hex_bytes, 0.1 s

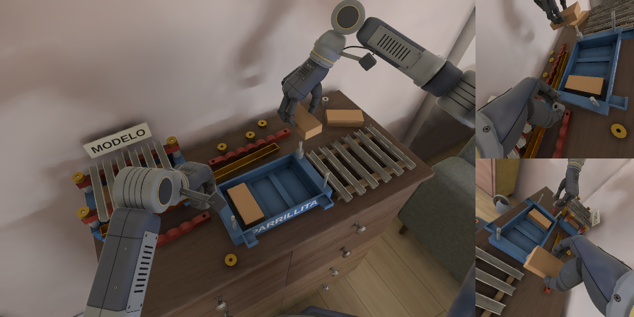R 124 518 547, 4 100 3, -89 5 -46, 45, tips 15 16 124, 24 76 125, 6 76 125, -10 42 56, -22 41 51. L -116 566 340, 0 100 0, -30 0 -95, 10, tips 16 -33 124, 24 -59 125, 6 -58 125, -10 -41 57, -21 -41 51. Base. Camera 1588, -5 78 62, 100 7 0

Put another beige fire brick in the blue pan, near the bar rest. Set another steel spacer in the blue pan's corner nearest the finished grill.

8E48BC7FF80980781EAF28008008008008008008008008008008008008008008008057917A4801804790FFF800800800800800800800800800800800800800800800800800800
